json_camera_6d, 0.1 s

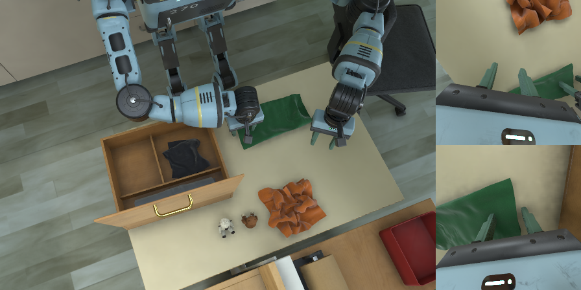R 83 -51 1300, 1 34 94, -95 29 -9, 54. L 317 -6 1180, -6 54 84, -97 -24 9, 46. Base. Camera 2017, 1 -34 -94
{"right": {"position": [0.083, -0.051, 1.300], "rotation": [0.306, 0.895, -0.326, -0.952, 0.292, -0.092], "gripper": 0.054}, "left": {"position": [0.317, -0.006, 1.180], "rotation": [-0.254, 0.804, -0.537, -0.965, -0.245, 0.090], "gripper": 0.046}, "base": [0.000, 0.000, 0.000]}

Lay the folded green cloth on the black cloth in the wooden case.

{"right": {"position": [0.085, -0.051, 1.303], "rotation": [0.306, 0.895, -0.325, -0.952, 0.291, -0.094], "gripper": 0.050}, "left": {"position": [0.317, -0.006, 1.180], "rotation": [-0.254, 0.805, -0.537, -0.965, -0.245, 0.090], "gripper": 0.046}, "base": [0.000, 0.000, 0.000]}
